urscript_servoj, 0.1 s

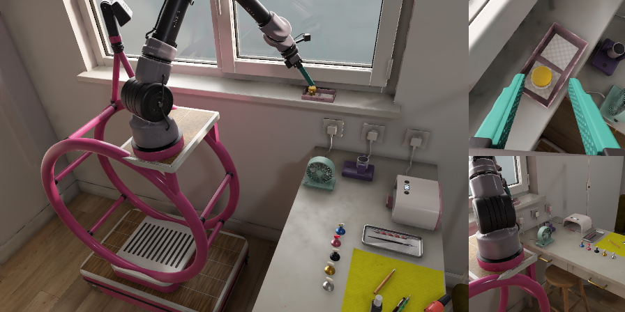R joints -69 31 -18 109 -30 16 -132, 639 407 1072, 47 24 -85, 47 -88 1, 53. Camera 909 -921 1694, -35 73 -59, 92 38 -8
servoj([-1.2087, 0.5460, -0.3092, 1.9047, -0.5164, 0.2727, -2.3114])
rq_move(87)

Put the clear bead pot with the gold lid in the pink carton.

servoj([-1.1898, 0.4497, -0.3110, 1.9895, -0.5412, 0.2780, -2.3314])
rq_move(0)
